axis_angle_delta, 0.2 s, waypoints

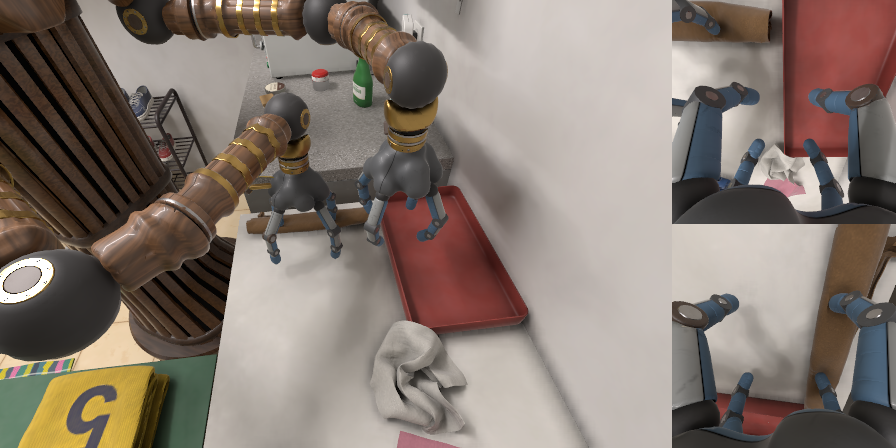R 578 -27 863, 5 -13 -99, 36 93 -11, 165, tips 0 -92 179, 92 0 179, 0 92 179, -92 0 179. L 781 -8 959, 0 0 -100, 34 94 0, 100, tips 0 60 179, 59 0 179, 0 -59 179, -60 0 179. Base. Camera 834 -444 1419, -26 62 -74, 94 33 -5

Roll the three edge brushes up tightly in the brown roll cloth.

right position: 0.0 0.0 -0.2; rotation: -0.69 -0.70 -0.18 0.6; gripper: 16.6; thumb: 0.0 0.0 0.0; index: 0.2 0.1 -0.1; middle: 0.0 0.1 -0.1; ring: 0.0 0.0 0.0
left position: 0.0 0.0 0.0; gripper: 10.0; thumb: 0.0 0.0 0.0; index: 0.0 0.0 0.0; middle: 0.0 0.0 0.0; ring: 0.0 0.0 0.0
base: 0.0 0.0 0.0
